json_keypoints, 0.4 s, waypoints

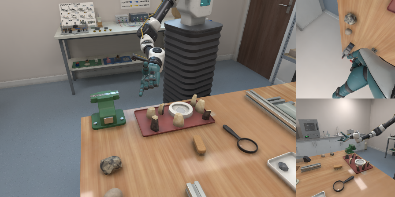R 490 -717 313, 69 -58 43, 26 -36 -90, 72, tips 15 -12 123, 15 106 124, 6 44 74, -10 40 66, -21 39 60. Base. Camera 1084 -1055 660, -72 44 -54, 52 85 -2
{"arm": {"points": [407.1, -647.5, 261.2, 478.3, -700.1, 354.3, 502.0, -733.4, 272.1], "thumb": [15.1, -12.3, 123.0], "index": [15.4, 105.5, 123.8], "middle": [5.8, 43.5, 74.1], "ring": [-9.7, 40.4, 66.3], "little": [-21.1, 39.0, 59.9]}, "base": [0.0, 0.0, 0.000]}

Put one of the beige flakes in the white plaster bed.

{"arm": {"points": [393.1, -604.9, 262.7, 473.8, -673.1, 328.5, 485.1, -688.6, 265.5], "thumb": [15.2, 6.5, 124.5], "index": [15.4, 85.6, 125.4], "middle": [5.7, 43.5, 74.0], "ring": [-9.8, 40.6, 66.2], "little": [-20.6, 38.9, 60.0]}, "base": [0.0, 0.1, 0.000]}
